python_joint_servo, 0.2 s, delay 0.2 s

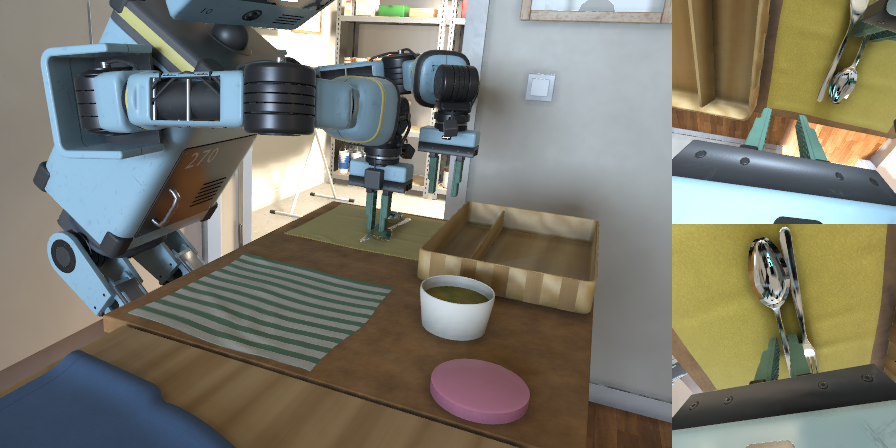R joints 130 11 -98 97 95 -82 -2, 466 15 816, -1 0 -100, 100 -5 -1, 14. L joints 135 30 -97 90 100 -89 -33, 560 143 873, -1 0 -100, -100 3 1, 35. Torso joints 297. Base. Camera 785 -975 1129, -36 89 -29, 92 39 5
right.servo_j([2.266, 0.194, -1.710, 1.696, 1.662, -1.436, -0.035])
right.gripper.move(0.014)
left.servo_j([2.351, 0.523, -1.692, 1.572, 1.739, -1.549, -0.567])
left.gripper.move(0.035)
torso.move(0.297)
base.move(0.000, 0.000, 0.000)

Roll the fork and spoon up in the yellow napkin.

right.servo_j([2.309, 0.207, -1.685, 1.691, 1.707, -1.467, -0.053])
right.gripper.move(0.035)
left.servo_j([2.354, 0.523, -1.691, 1.572, 1.741, -1.552, -0.567])
torso.move(0.296)
